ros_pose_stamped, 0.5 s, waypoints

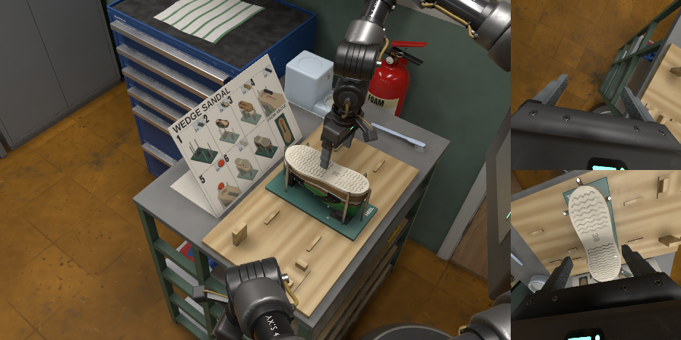R 447 -225 221, 5 -1 -100, 41 91 1, 90. L 580 272 167, 39 -4 -92, -11 -99 0, 98. Base. Camera 390 642 1096, 20 -64 -74, -96 -30 0
right_pose: {position: {x: 0.4465, y: -0.2255, z: 0.2208}, orientation: {x: 0.209, y: 0.978, z: 0.000, w: 0.023}}
right_gripper: {position: 0.0899}
left_pose: {position: {x: 0.5800, y: 0.2716, z: 0.1667}, orientation: {x: 0.978, y: -0.054, z: 0.199, w: 0.012}}
left_gripper: {position: 0.0980}
base: {forward: 0.0000, left: 0.0000, turn_left: 0.000}

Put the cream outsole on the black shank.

right_pose: {position: {x: 0.4019, y: -0.2455, z: 0.2867}, orientation: {x: 0.303, y: 0.953, z: -0.004, w: 0.020}}
left_pose: {position: {x: 0.5796, y: 0.2713, z: 0.1670}, orientation: {x: 0.978, y: -0.054, z: 0.200, w: 0.012}}
base: {forward: 0.0001, left: 0.0000, turn_left: 0.000}
